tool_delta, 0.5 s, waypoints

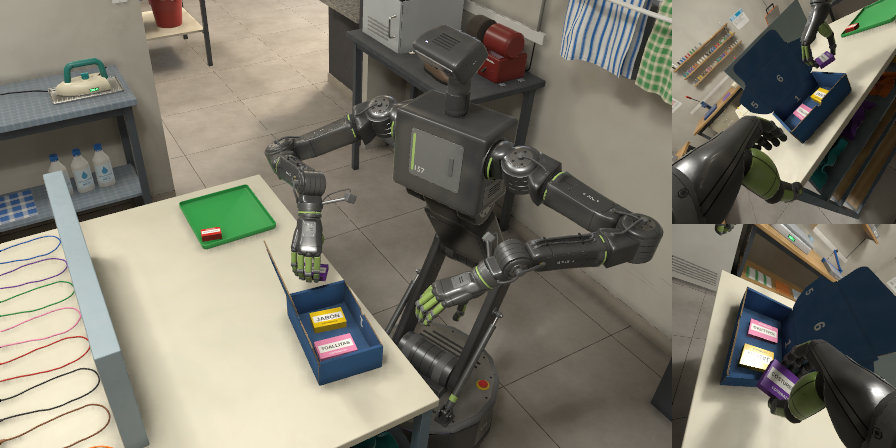R -57 1056 1225, 0 100 1, -6 1 -100, 45, tips 16 19 124, 21 80 125, 4 79 125, -13 77 121, -28 76 109. L 234 1021 1025, -17 99 0, 98 17 5, 66, tips 15 -6 124, 21 -88 126, 4 -87 125, -13 -88 122, -27 -89 109. Base. Camera 1180, 0 60 80, 100 0 0

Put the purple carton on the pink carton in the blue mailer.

R566656511499500452485t500510498i500494499m500497500r501498500l500501500 L499501500500500500501t500501500i500500500m500500500r500500500 B500500500
